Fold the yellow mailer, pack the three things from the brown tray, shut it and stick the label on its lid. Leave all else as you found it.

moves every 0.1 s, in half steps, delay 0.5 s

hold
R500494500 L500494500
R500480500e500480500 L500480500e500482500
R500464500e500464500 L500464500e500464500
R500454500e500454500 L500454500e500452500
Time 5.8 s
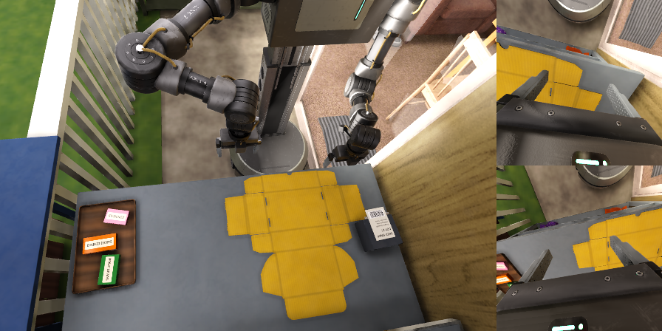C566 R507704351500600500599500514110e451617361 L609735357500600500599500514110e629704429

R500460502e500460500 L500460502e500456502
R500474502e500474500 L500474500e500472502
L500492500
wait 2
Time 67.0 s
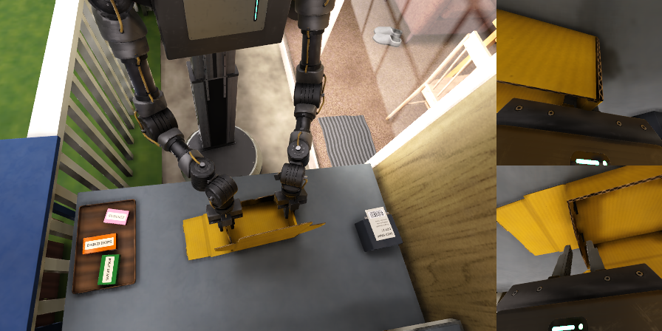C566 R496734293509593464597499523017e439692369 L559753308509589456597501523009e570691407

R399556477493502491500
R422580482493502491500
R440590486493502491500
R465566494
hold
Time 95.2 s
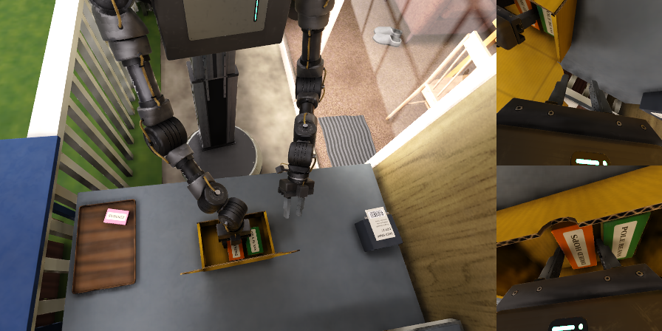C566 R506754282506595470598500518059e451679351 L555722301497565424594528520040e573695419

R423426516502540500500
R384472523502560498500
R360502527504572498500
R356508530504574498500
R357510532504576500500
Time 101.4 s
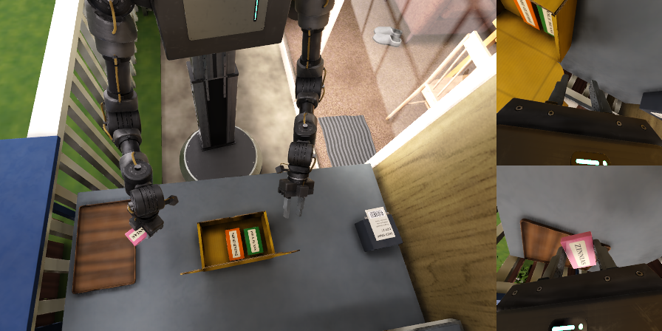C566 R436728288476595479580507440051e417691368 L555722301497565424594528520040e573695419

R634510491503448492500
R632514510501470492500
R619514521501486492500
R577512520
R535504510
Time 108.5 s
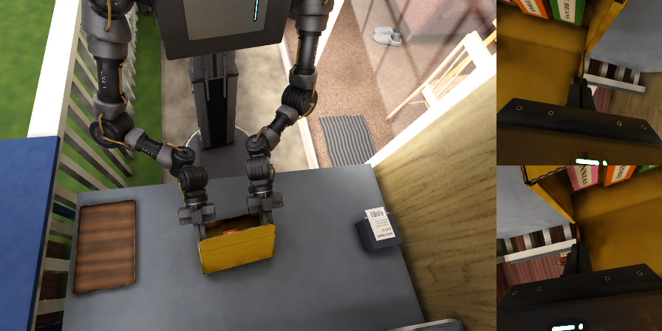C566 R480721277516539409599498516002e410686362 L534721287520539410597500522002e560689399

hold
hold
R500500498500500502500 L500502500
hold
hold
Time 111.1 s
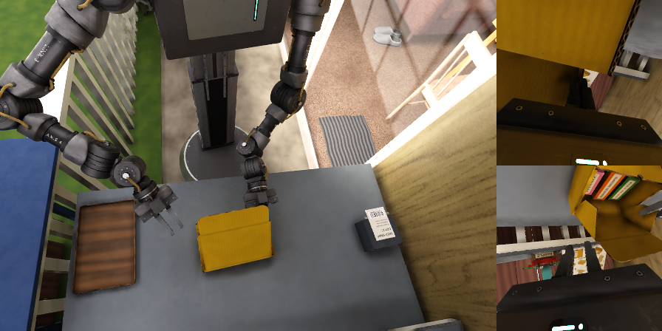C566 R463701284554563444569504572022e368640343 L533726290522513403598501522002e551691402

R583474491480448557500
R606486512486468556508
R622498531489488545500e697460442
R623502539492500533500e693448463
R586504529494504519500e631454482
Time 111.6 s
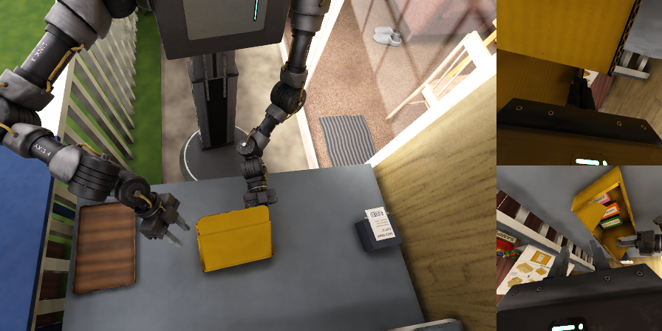C566 R472691278545582463512535593046e387626323 L533726290522513403598501522002e551690402

hold
R502502502
R494502499502500500500
hold
hold
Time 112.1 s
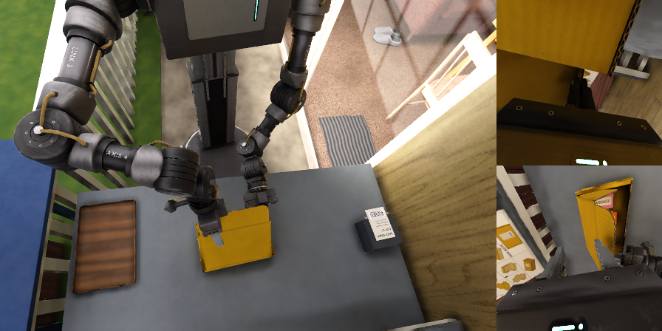C566 R499689283519590461479542588056e429614311 L533726290522513403598501522002e551690402

R506500501
hold
R502502500
R502502500
hold
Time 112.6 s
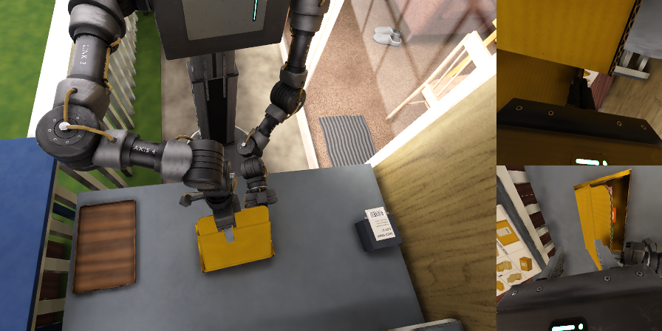C566 R500689283517590461479542588056e430613311 L533726290522513403597501522002e551691402

hold
hold
hold
R497508510502502500516e502494500
R494516523504506502500e506484497
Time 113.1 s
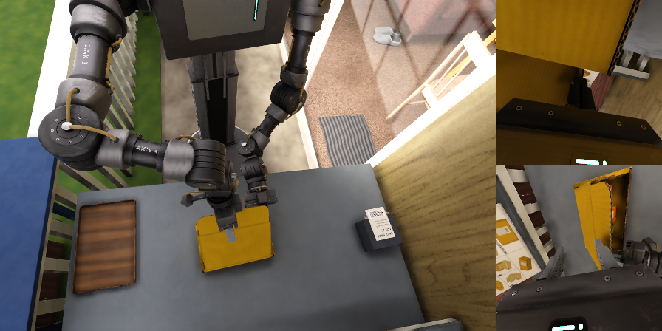C566 R501690283517590461479542588056e431614311 L533726290522513403598501522002e551691402

R493526529508504503500
R495536529510502503500
R495546525512500503500
R494552519512500503500
R495558511512500503500
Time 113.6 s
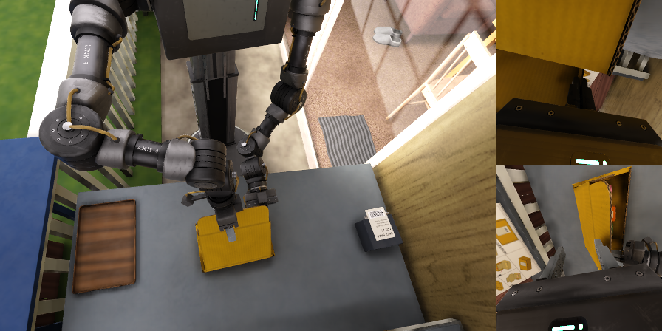C566 R501691285516591461480541589058e432612311 L533726290522513403598501522002e551691402

R496558504512500503500
R498554496508498503503
R499546492 L504502498504498502512
R497532492
R498516496
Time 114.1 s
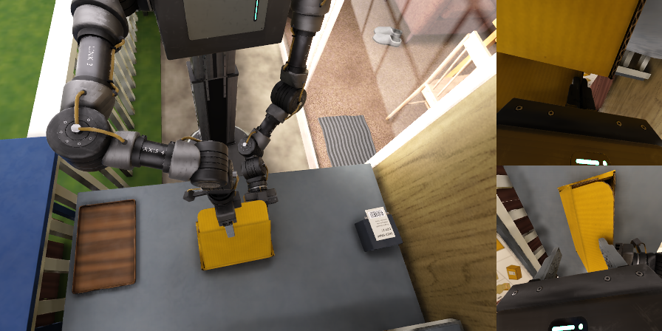C566 R500700290514594469481533592071e433618312 L533726290521512403598502521002e551691402

hold
L498500502
L493498527502500500500
L488494554e526516537
L488490574e530520549
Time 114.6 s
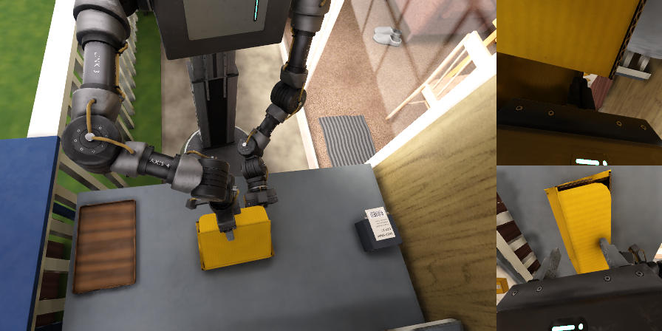C566 R500709289513596474480528594074e434623313 L534727290521512403598502521013e551691402

L490490574502502500496e530518551
L501498550506506499500e545510539
L514504521512514501494e562502519
L522510502516518500500
L522512496518520500500
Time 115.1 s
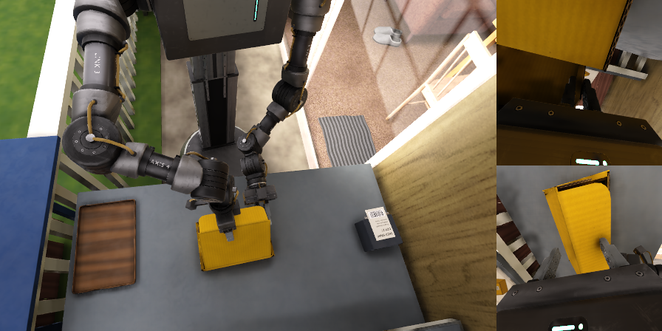C566 R500710290513596474479528594074e434623313 L532726297521514403598502522014e556694408

L514518484516518498500
L507522471516518500494
L500528462516518500500
L500530464514518500500
L499538474512512501500
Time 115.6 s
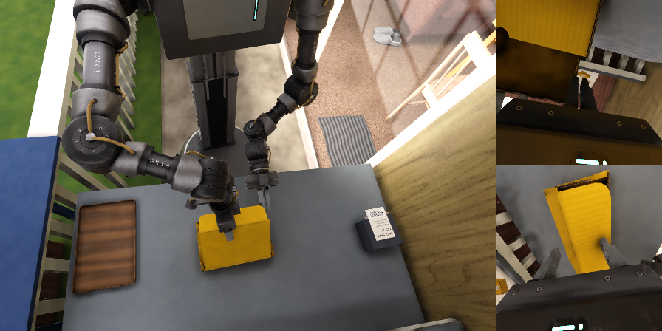C566 R500710290513596474479528594074e434623313 L534726306512523403599501512006e570694414

L500542486508508501500
L497530494
hold
hold
hold
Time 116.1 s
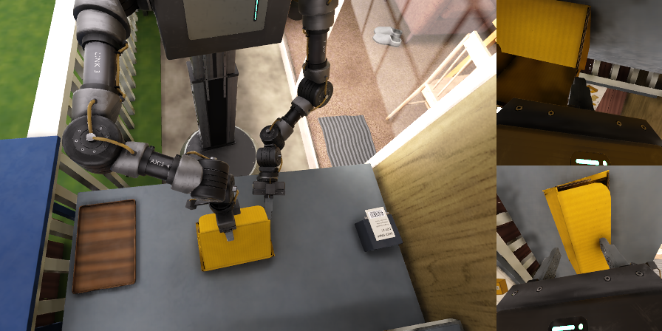C566 R500710290513596474479528594074e434623313 L535732299498535406600500497000e578690408

R500516500490502499490
R499524506481504496483
R499534506479504494500
R502536500481502494485
R502540496483500496500e499524506
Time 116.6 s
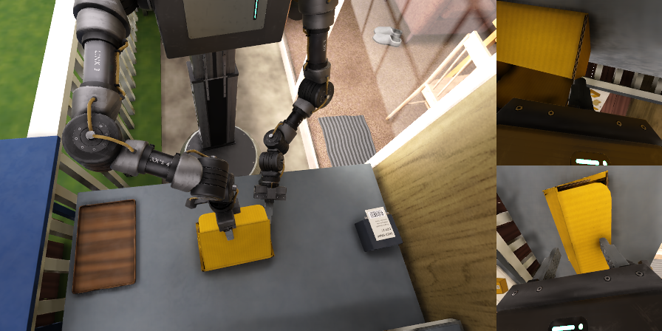C566 R500709290513596474479528594074e434623313 L535734297495535406600501495000e577690408

R502542496484500498500e501524506
R502550498
R500552502496500498500
R500546500
R498540500500500500497
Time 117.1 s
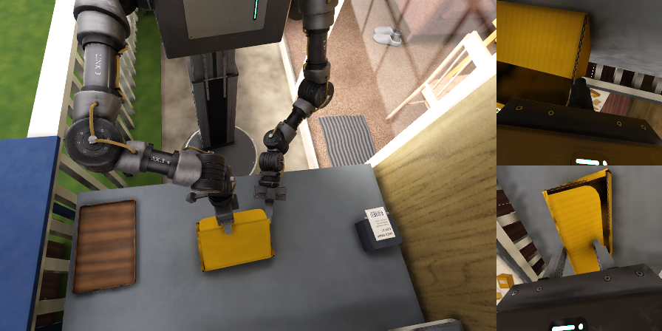C566 R499715292515591461482541589049e432629314 L535734297495535406600501495000e577690408

R498532498
R498528498500500500504
R500526498
R498522498
R500518496
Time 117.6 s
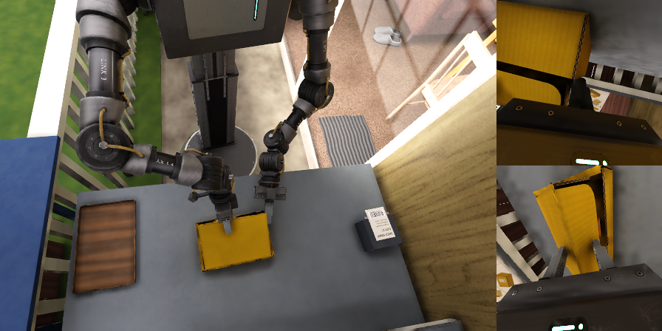C566 R500725294516588455483547587049e433636316 L535734297495535406600501495000e577690408

hold
R499508494
hold
hold
R502504496 L502504496500500500500
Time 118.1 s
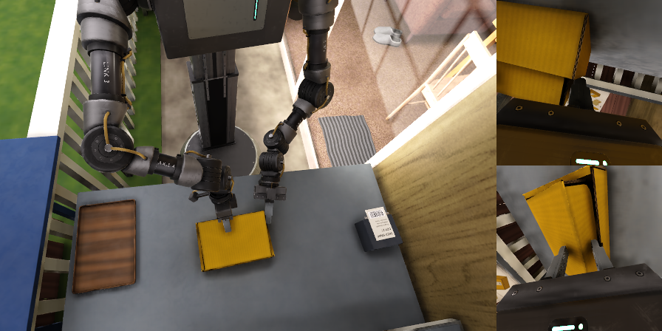C566 R499730295516588455483548586044e433639317 L535734297495535406600501495000e577690408

hold
hold
hold
hold
hold
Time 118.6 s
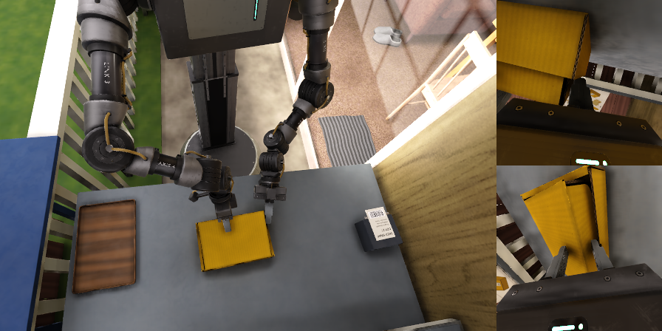C566 R499730295516588455483548586044e433639317 L535734297495535406600501495000e577690408

L496516504506500497500
R500502496 L497526506510500497500
R499504494 L497528508510502497500
R497508492502500500522
R496512500
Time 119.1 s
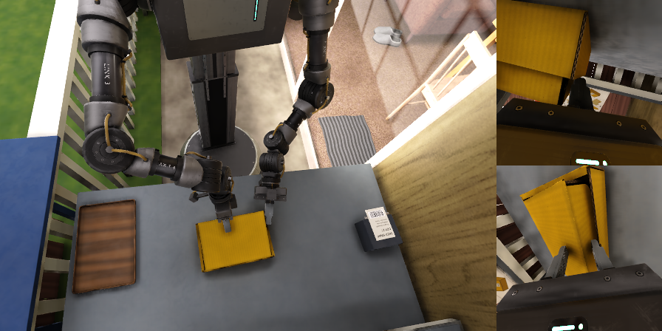C566 R499731295516588455483547586044e433639317 L535734297495534406600501495000e577690408

R493516509504500502540
R494518517506500501500
R496516519506500501500
R498522516508500501500
R499528510510500501500
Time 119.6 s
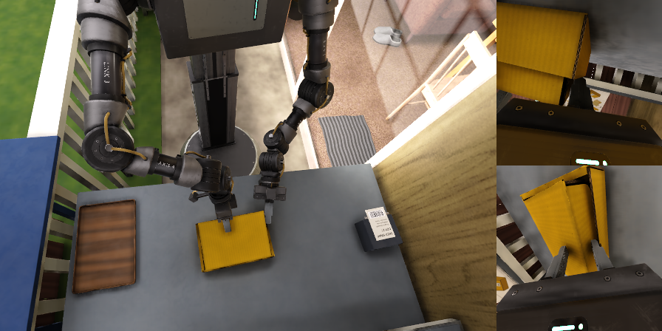C566 R499731295516588455483547587051e432639317 L535734298495535407600500495000e577690408

R499534506510500501500
R500534502510500501500
R500530500
R500526498504500502500
R500522496
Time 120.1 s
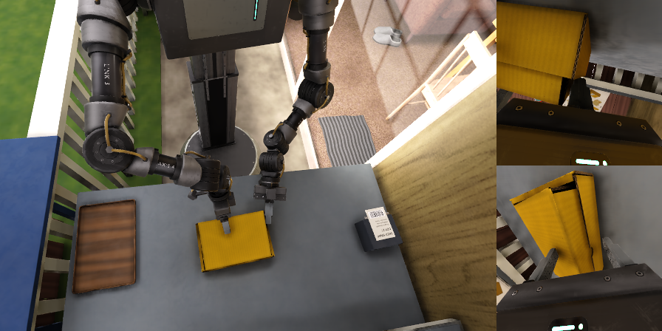C566 R498735299515590459483543589085e432642318 L535734297495535406600500495000e577690408

R502518496
R500516496
hold
hold
R500466496e499474488 L506478501510502495500
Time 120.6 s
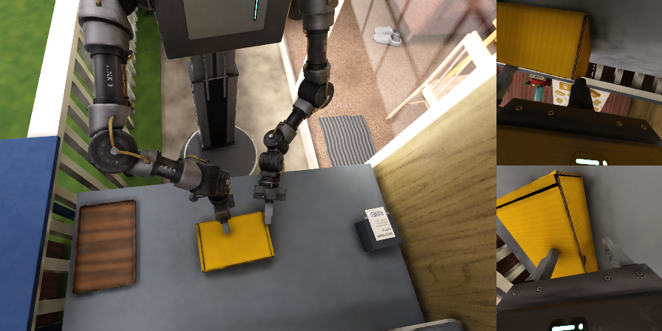C566 R498741300515592464482538591084e433645320 L535734297495535406600500495000e577690408

R495424492506504499484e487448477 L521436506509504491510
R483410472507526489500e467446477 L559424510506512479507
R461434460508548481471 L600458527506522465507
R448460449508562477500 L623484539507526457500
R446478444507566475480 L629492536505528455509e626430528
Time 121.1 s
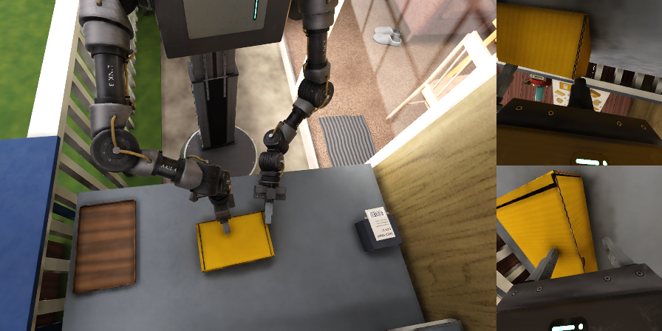C566 R498741300515591462483540590085e433644319 L535734298495535407600500495000e578690408

R443492440507568475500 L629498534507528455500e616424528
R445492440507566473480 L628498532507528457504e604422529
R445492442507568473500 L629498534507528457500e592424530
R446490444507568473480 L629498534505528457504e580424529
R446490444507566475500 L627498536505526457500e568426529
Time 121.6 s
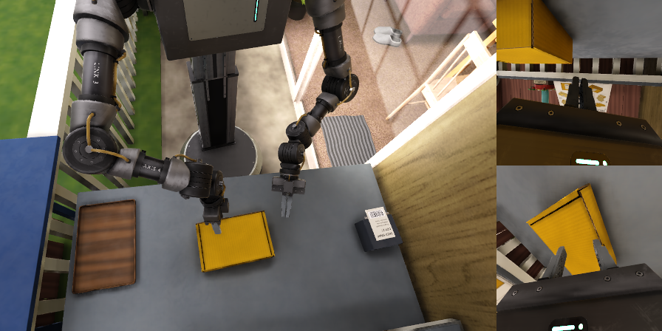C566 R490725292514592463518534592044e421637317 L555723304492543410595476480011e607679413

R446492446506562477500 L631498536505526455504
R466496464504540485500 L629498534507526455500
R488498485501516494500 L626498532507528457504
L630498534507528457500
R500500502 L628504532505526457503
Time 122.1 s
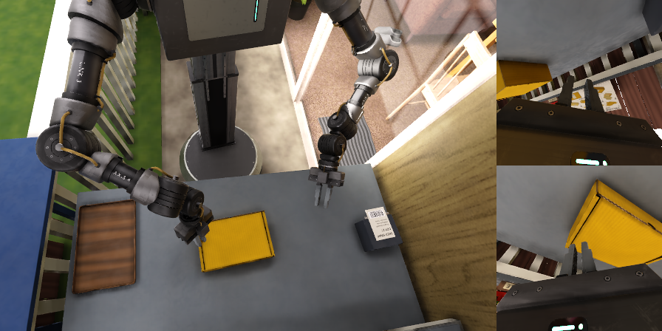C566 R476723277513591461573518566000e409639319 L588723312489552415571445457021e629659421

L614528516506522461500
L590552498504518467500
L551544492504512481500
L518520496501504492500
hold
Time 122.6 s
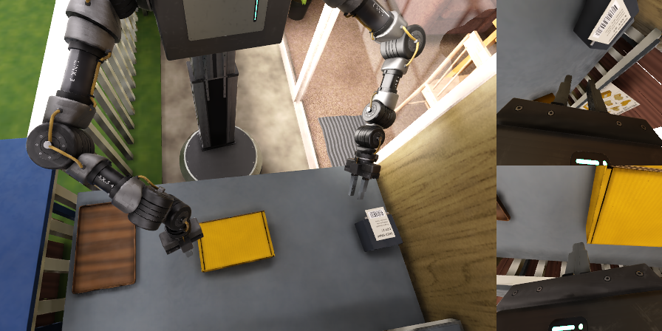C566 R470722271511591461588509547000e407639320 L620722321491560421534427441032e639645428

hold
L500500502
hold
hold
R498502498
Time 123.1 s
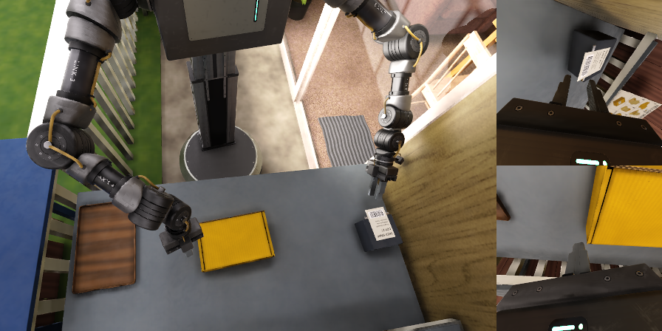C566 R470723270511591461588509547000e407639320 L636730321495564423512424436032e638646425

R496500498
hold
hold
hold
L505524469
